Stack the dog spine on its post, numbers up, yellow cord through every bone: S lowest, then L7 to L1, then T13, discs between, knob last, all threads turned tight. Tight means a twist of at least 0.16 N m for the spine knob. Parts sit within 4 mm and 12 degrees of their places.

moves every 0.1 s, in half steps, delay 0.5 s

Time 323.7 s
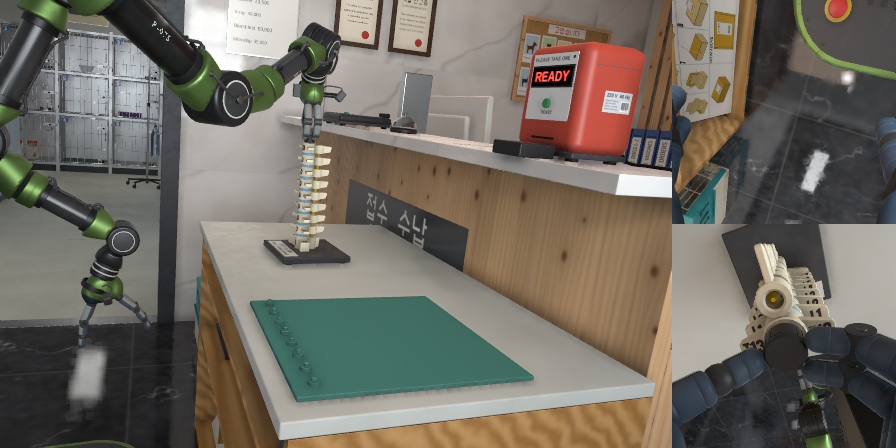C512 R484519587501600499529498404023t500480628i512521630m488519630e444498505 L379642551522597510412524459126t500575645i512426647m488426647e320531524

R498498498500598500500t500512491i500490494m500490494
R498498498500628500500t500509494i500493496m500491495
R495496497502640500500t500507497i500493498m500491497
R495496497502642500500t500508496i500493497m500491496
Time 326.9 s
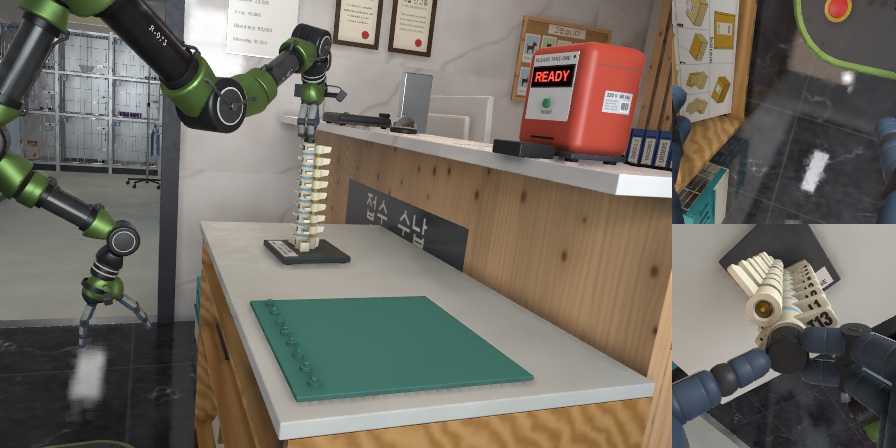C512 R484519587500600500484500401018t500483627i512519630m488517630e440502504 L379642551522597510412524459126t500575645i512426647m488426647e320531524

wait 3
R495498497500496500500t500504498i500496498m500496498
R495498495500486500500t500501500i500499500m500499500
R493500495500448500500t500499500i500501500m500501500
R495500495498408500500t500498500i500503500m500503500
R495500495500376500500
R497498496500360500500
R500496498502356500500
R500496500502364502500t500498502i500496500m500497500
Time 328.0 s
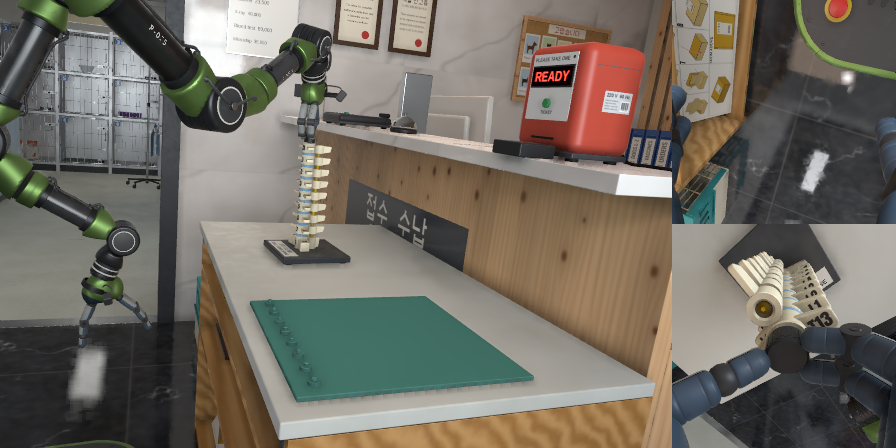C512 R484519587500600500486500401018t500482627i512519630m488517630e440502504 L379642551522597510412524459126t500575645i512426647m488426647e320531524

R498496498503404504500i500495500
R498496498503458504500
R498496498502528502500t500506497i500497498m500496498
R498498498500584500500t500513492i500492495m500491495
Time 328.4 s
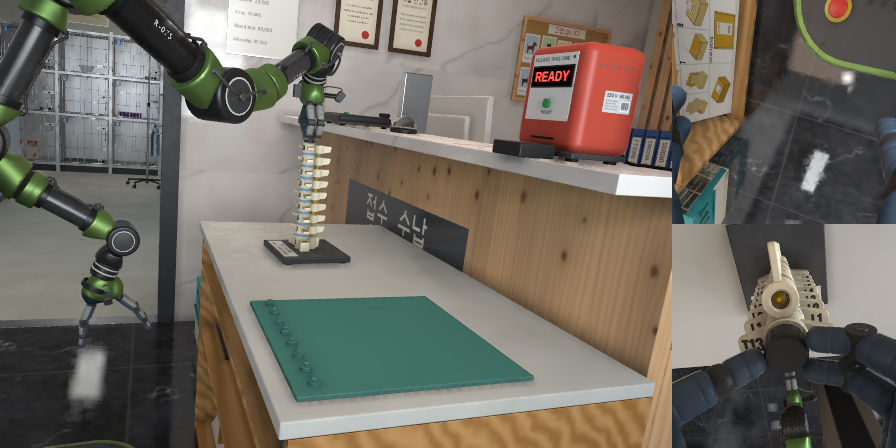C512 R484519587501600499542499409023t500480628i512522630m488519630e445496506 L379642551522597510412524458126t500575645i512426647m488426647e320531524

R498498498500622500500t500517489i500488493m500488493
R496496499500638500500t500513492i500490494m500489494
R495496497502644500500t500513494i500488495m500488495
R495496497504638499500t500509496i500491496m500491496
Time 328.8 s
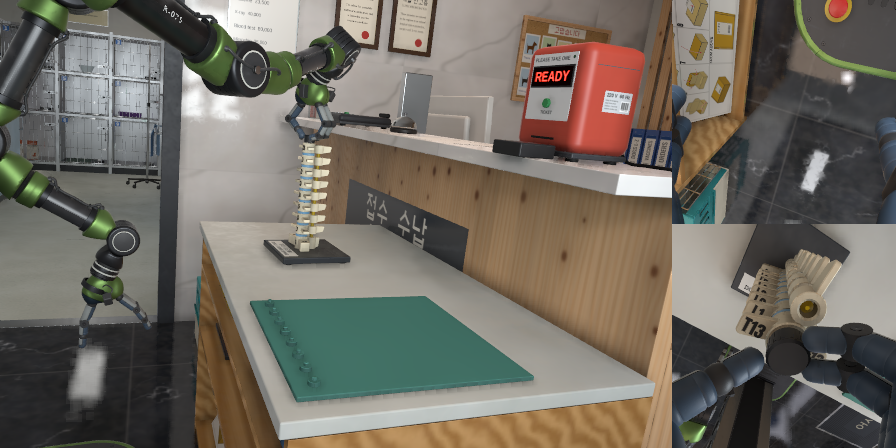C512 R484519587500600500585500448023t500479629i512520631m488518631e450485509 L379642551522597510412524459126t500575645i512426647m488426647e320531524

R495496497504598499500t500503499i500497499m500497499
R495496497504546499500t500500499i500501500m500502500
R493496497502474498500t500499499i500503500m500503500
R495498497502418498500
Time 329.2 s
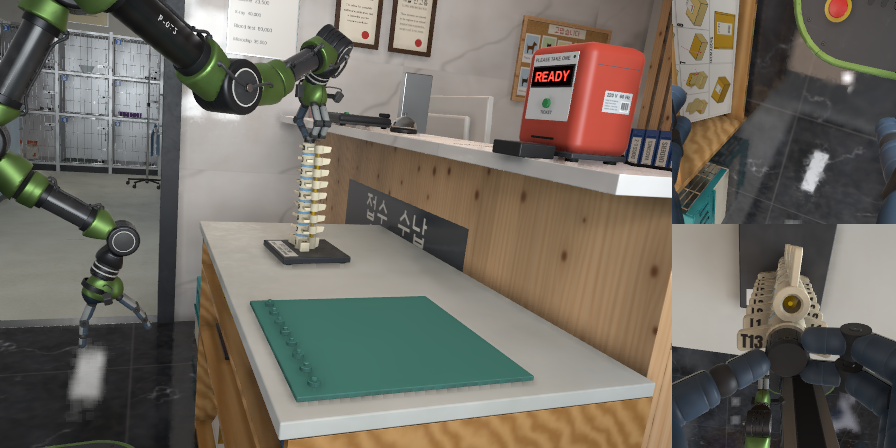C512 R484520587500600499547499412018t500483627i512519630m488517630e446495506 L379642551522597510412524458126t500575645i512426647m488426647e320531524

R497498496502380500500
R500498498502364500500
R502496498502358502500
R500496500502364502500t500497502i500496500m500498500
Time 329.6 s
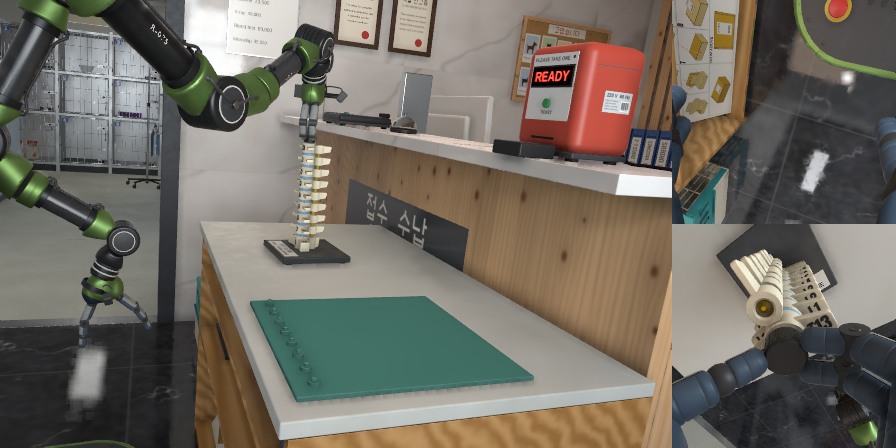C512 R484519587499600499490499400019t500481628i512518630m488516630e441502504 L379642551522597510412524458126t500575645i512426647m488426647e320531524

R498494498502404502500
R496496499502458502500i500498500m500500501
R498496498502528502500t500506498i500496498m500496498
R498498498500586500500t500513493i500491495m500491495
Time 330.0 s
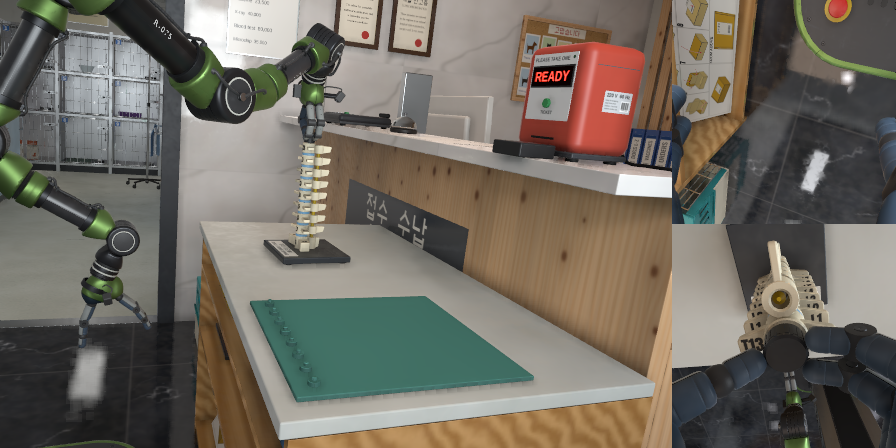C512 R484519587501600499533499406023t500480627i512521630m488519630e445496505 L379642551522597510412524459126t500575645i512426647m488426647e320531524

R498498498500622500500t500517490i500487493m500487493
R496496499500638500500
R496496499502642500500t500513493i500487494m500488494
R496496499504636499500t500510496i500490496m500491496
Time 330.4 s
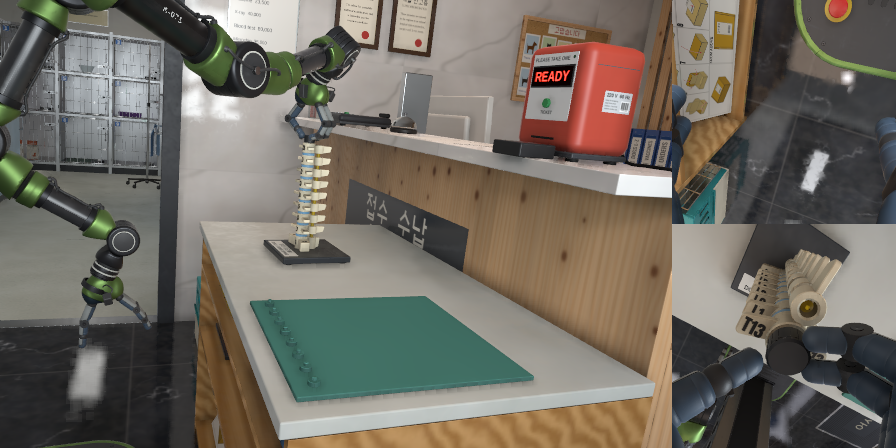C512 R484519587501600500585500448024t500478629i512520631m488518631e450485509 L379642551522597510412524459126t500575645i512426647m488426647e320531524

R495496497504598499500t500503499i500496499m500497499
R495496497504544499500t500499500i500501500m500501500
R495496497502474500500t500499500i500502500m500502500
R495498497502416498500t500500499
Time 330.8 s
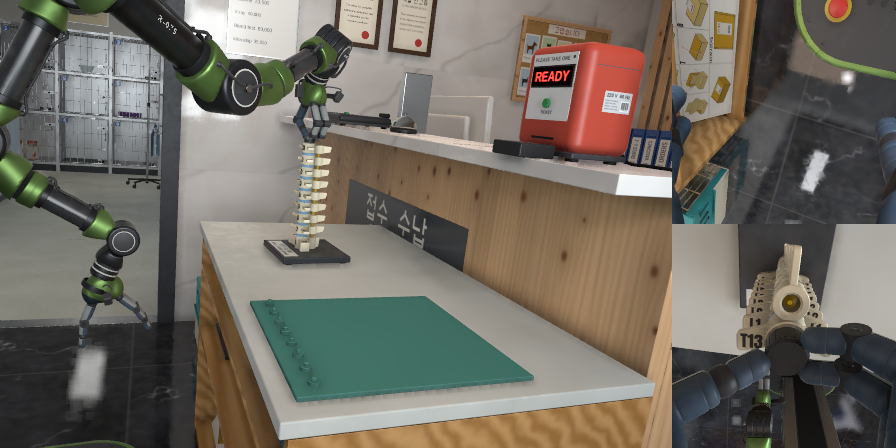C512 R484519587500600499555499416018t500483626i512519630m488516630e446495506 L379642551522597510412524458126t500575645i512426647m488426647e320531524

R497498496500380498500t500500499
R500498498502364500500m500501500
R502496498502358502500
R500496500502364502500t500497503m500501501
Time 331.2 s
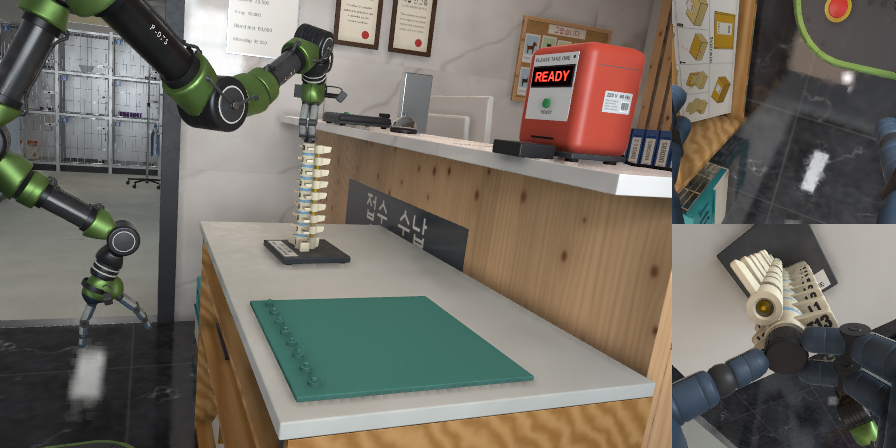C512 R484519587500600499492499400018t500482627i512518630m488516630e441502504 L379642551522597510412524458126t500575645i512426647m488426647e320531524

R498496498502404502500t500503500i500495498m500495499
R496496499502458502500t500510496i500490496m500490496
R498496498500528502500t500516490i500486493m500486493
R498498500500584500500t500513492
